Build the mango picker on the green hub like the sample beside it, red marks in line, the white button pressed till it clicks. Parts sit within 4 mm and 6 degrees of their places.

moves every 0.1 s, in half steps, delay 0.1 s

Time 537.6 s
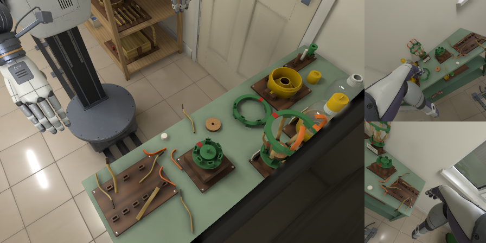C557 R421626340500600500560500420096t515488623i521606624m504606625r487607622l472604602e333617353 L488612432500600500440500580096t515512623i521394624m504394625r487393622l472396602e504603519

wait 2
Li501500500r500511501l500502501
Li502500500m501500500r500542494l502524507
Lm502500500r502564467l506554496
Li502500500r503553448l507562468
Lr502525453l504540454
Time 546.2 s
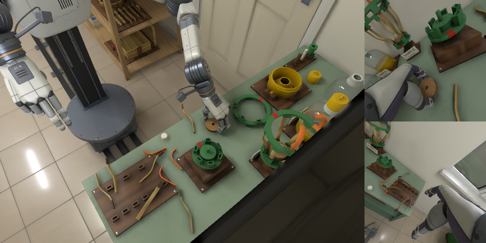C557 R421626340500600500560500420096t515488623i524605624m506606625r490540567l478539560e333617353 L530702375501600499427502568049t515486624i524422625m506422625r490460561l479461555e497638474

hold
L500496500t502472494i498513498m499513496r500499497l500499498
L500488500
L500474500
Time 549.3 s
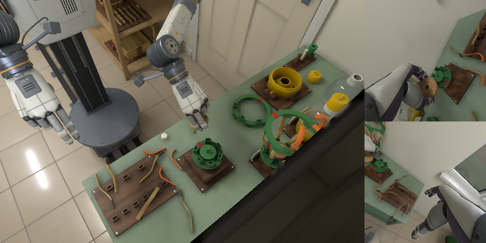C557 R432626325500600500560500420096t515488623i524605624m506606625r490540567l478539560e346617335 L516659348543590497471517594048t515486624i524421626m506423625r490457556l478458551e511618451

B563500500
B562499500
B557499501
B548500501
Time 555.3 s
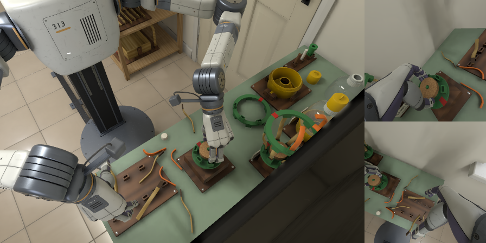C557 R463642297496580559549553431096t515488623i524605624m506606625r490540567l478539560e381625306 L521675336499600498471501596053t515488624i524419626m506420625r490457556l478458551e539627440

Lt500511500i500492500m500490500r500501504l500501503
Lt500509500m500494500r500502507l501502506
Lt500503500r500500504
Lt500498500r500500504l500500503
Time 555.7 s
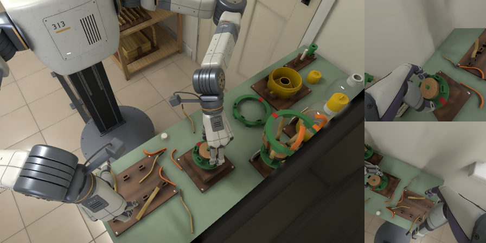C557 R463642297496580559549553431096t515488623i524605624m506606625r490540567l478539560e381625306 L521676336499600498471501596074t515499625i524410626m506410625r490459561l478460555e539627440

Lr500500502l500500502
Lt500497500r500500502
L500498500t500498500l501501502
L500490500r500500501l501500501
L498478502500502500500t500495500i500505500m500506500r500501502l501500501
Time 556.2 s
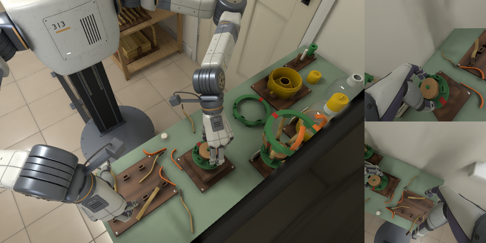C557 R463642297496580559549553431096t515488623i524605624m506606625r490540567l478539560e381625306 L521675336499600498471501596071t515497625i524410626m506411625r490459565l478461559e539627440

L491464507500508500500t500489500i500511500m500512500
L482456514500514500500t500489500i500511500m500512500r500501501
L469448520500524500500t500489500i500511500m500506500
L460448527500532500500t500497500i500505500m500505500
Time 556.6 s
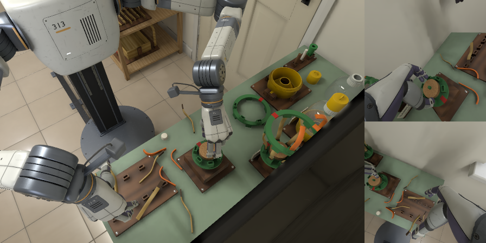C557 R463642297496580559549553431096t515488623i524605624m506606625r490540567l478539560e381625306 L518667338499600498480501598048t515485625i524422626m506422625r490460566l479461559e540624442

L454458532500538500500t500498500i500504500e505480525
L451468534500540500500t500501500m500501500e503482521
L449480536500540500500t500494499i499504499m500503499r500500499
L449490536500540500500t500497500i500501500m500501500r501500500
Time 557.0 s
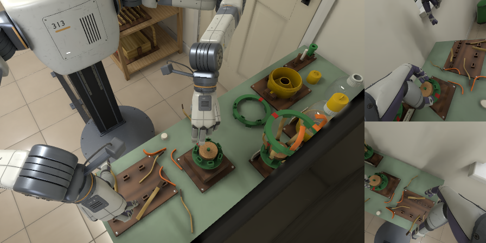C557 R463642297496580559549553431096t515488623i524605624m506606625r490540567l478539560e381625306 L510660344499600498503502600043t515484625i524426626m506425625r490460566l479461559e540621446

L449494536500540500500t500492499i500504499m500505499r500500499l500500499
L449500536502542500500t500501500i500498500m500499500r500500501l500501500
L449508536502542500500t500501500
L449518534500540500500l500500501
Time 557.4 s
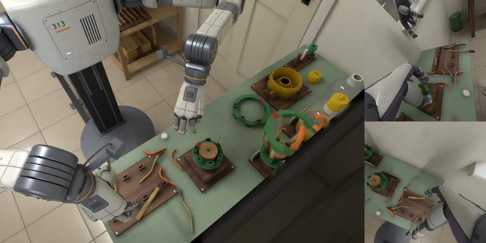C557 R463642297496580559549553431096t515488623i524605624m506606625r490540567l478539560e381625306 L498660352499600499534501594038t515480624i524427625m506426625r490460566l479461559e541621450

L449538534500540500500
L453558534500538500500
L456584533502536502500r500500499e497534508
L462600527500530502500e495536505
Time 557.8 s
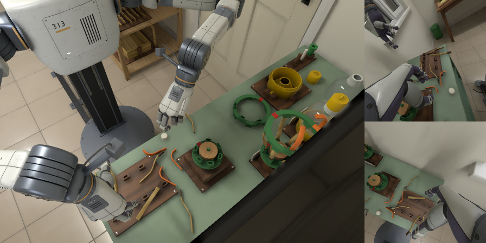C557 R463642297496580559549553431096t515488623i524605624m506606625r490540567l478539560e381625306 L489670359499600499557501582040t515480624i523425625m506425625r490460567l479461560e541627451

L469602522500524500500
L478594515500518500500
L487574508500512500500
L493558505
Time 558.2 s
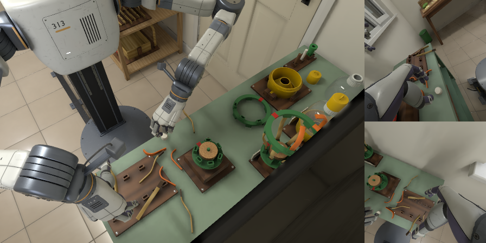C557 R463642297496580559549553431096t515488623i524605624m506606625r490540567l478539560e381625306 L484687362499600500568501574040t515481624i523425625m506425625r490460566l479461560e540633452

L498536502
L498522500
hold
hold
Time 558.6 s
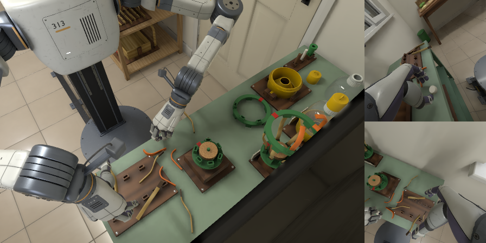C557 R463642297496580559549553431096t515488623i524605624m506606625r490540567l478539560e381625306 L484694363499600499569501573040t515481624i523425625m506425625r490460566l479461560e539637451

hold
L500506500
L500516502
L500526502498500500500
L500528500
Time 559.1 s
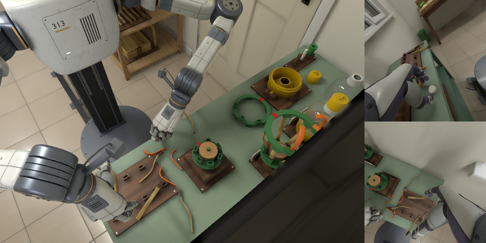C557 R463642297496580559549553431096t515488623i524605624m506606625r490540567l478539560e381625306 L483696363499600499569501573040t515481624i523425625m506425625r490460566l479461560e538638452

L500526500
L500520500
L500516500
L500512500
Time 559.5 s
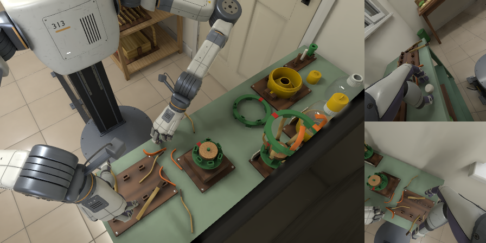C557 R463642297496580559549553431096t515488623i524605624m506606625r490540567l478539560e381625306 L483701363499600498568502573040t515481624i523425625m506425625r490460566l479461560e538640452

hold
L500502500
hold
Lt500495500i500504500m500504500
hold
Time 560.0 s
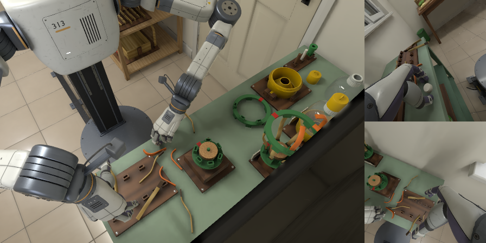C557 R463642297496580559549553431096t515488623i524605624m506606625r490540567l478539560e381625306 L483702363499600498568502573040t515481624i523426625m506425625r490460566l479461560e538640452

Li500504500m500504500
Lt500496500i500504500m500504500
Lt500497500i500504500m500504500
Lt500496500i500504500m500504500
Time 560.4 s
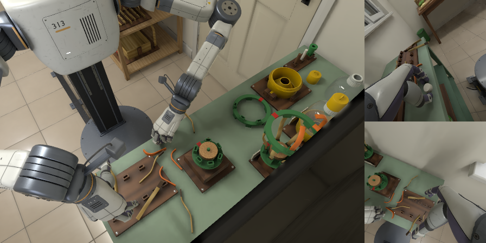C557 R463642297496580559549553431096t515488623i524605624m506606625r490540567l478539560e381625306 L483702363499600498568502573030t515476624i523430625m506430625r490460566l479461560e538640452

Lt500496500i500504500m500504500
Lt500496500i500504500m500504500
Lt500496500i500504500m500504500
Lt500501500i500505500m500502500
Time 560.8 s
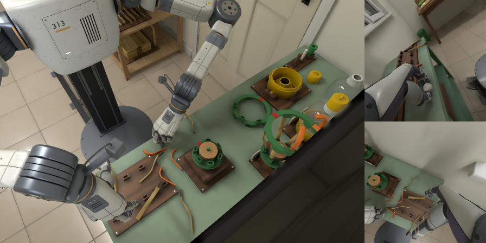C557 R463642297496580559549553431096t515488623i524605624m506606625r490540567l478539560e381625306 L483702363499600498568502573021t515471624i523435625m506435625r490460566l479461560e538640452

Lt500496499i500501500
Lt500489497i499503499m500503499r500500498l500500498
Lt501482495i499505498m500506498r500500497l501500497
Li499507498m500507497
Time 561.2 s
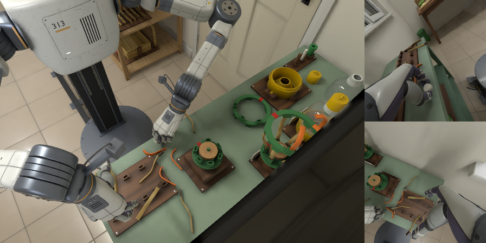C557 R463642297496580559549553431096t515488623i524605624m506606625r490540567l478539560e381625306 L483702363499600498568502573019t515471624i524436626m506436625r490460566l478461560e538640452

Lt502484495i499509497m500509496r500500497l501499497
Lr500500497
Ll501500498
Lm499508497r500500497l500500498
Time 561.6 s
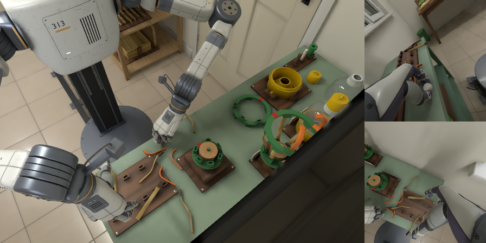C557 R463642297496580559549553431096t515488623i524605624m506606625r490540567l478539560e381625306 L483702363499600498568502573017t515469624i524437625m507436625r490460562l479460556e538640452

hold
Lr500499497l500500498
R494508501502498498500 L500494500
R487520504505494495500 L500488500l500499498
R477538509507486489500 L500472498
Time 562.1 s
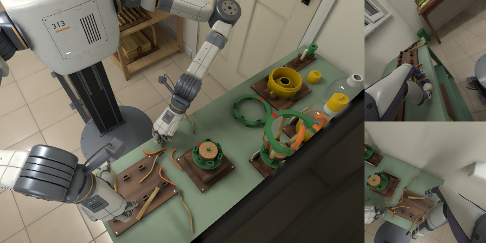C557 R463643297496580560550553432096t515488623i524605624m506606625r490540567l478539560e380626306 L483702363499600498568502573017t516469624i524437625m506437625r491459558l479460553e538640452

R468552514508480485500 L502458496r499499499
R464562516510478483500 L512442485499498496500
R464560516510480483500 L521434475497494494500t501484495l500499499e508462487
R472548513510484485500 L538428456495490489500r500499499e507462479
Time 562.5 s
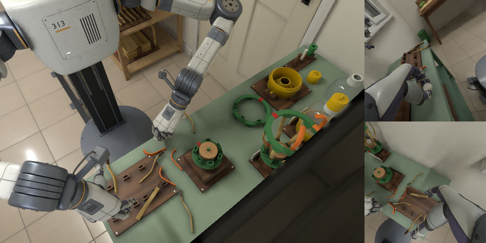C557 R457653300496577564563552442096t515488623i524605624m506606625r490540567l478539560e369636307 L485693361501600498568501573017t516469624i524437625m506437625r490459557l478459552e539635451

R481532508507490491500 L554428442494484487500e505462474
R492516503503494494500 L567430434493478489500
L577434433495474491500
L579438437497470496500
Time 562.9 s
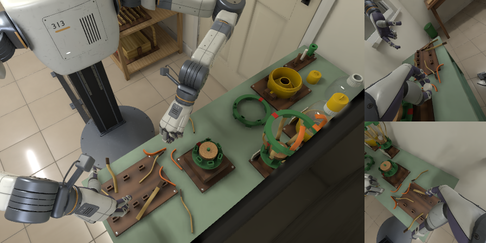C557 R453659301496574567570549449096t515488623i524605624m506606625r490540567l478539560e364640308 L496679350508599494559500581017t515469624i524437625m506437625r490458556l478458551e540629445

L580442444498466500500
L577448453499464506500
L573458465502466512500
L562474476502470514500
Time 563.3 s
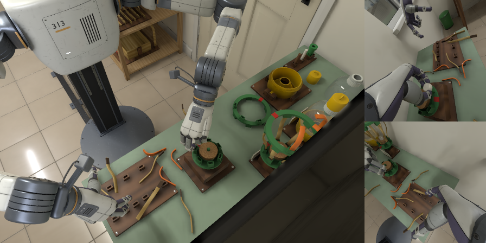C557 R453659301496575567570549449096t515488623i524605624m506606625r490540567l478539560e364640308 L512668339508600496539501592017t515469624i524437625m506437625r490458556l478458551e539625441

L547490482502476512500e499494492
L530506490503484508500e500494498
L517516494501490506500
L508518497
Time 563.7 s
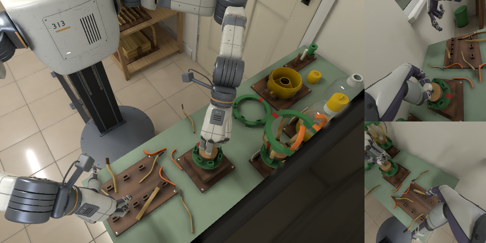C557 R453659301496575567570549449096t515488623i524605624m506606625r490540567l478539560e365640308 L519666336501600498525502597017t515469624i524437625m506437625r490458556l478458551e539624440

L504516501
L500508500
hold
R500500500
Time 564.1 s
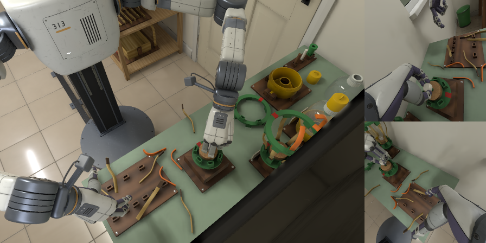C557 R453659301496575567570549449096t515488623i524605624m506606625r490540567l478539560e365640308 L520669336499600498523502597017t515469624i524437625m506437625r490458556l478458551e539625441

hold
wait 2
L500502502498500498500
L500504502496500498500
L499506504494500497500
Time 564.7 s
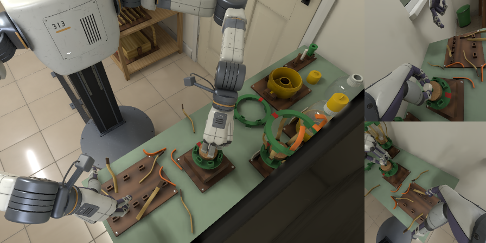C557 R453659301496575567570549449096t515488623i524605624m506606625r490540567l478539560e365640308 L520669336500600498523502597017t515469624i524437625m506437625r490458556l478458551e539625441

L499508504
L500510502
L500510500498500500500
L500510500
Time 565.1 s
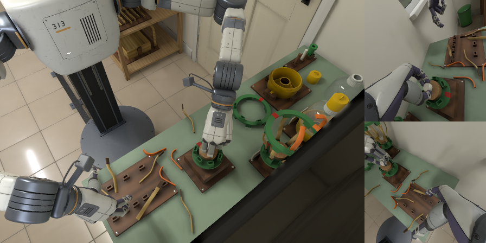C557 R453659301496575567570549449096t515488623i524605624m506606625r490540567l478539560e365640308 L520670336501600495523505597017t515469624i524437625m506437625r490458556l478458551e540627442

L500510500
L502512500
L502512500
L500508500
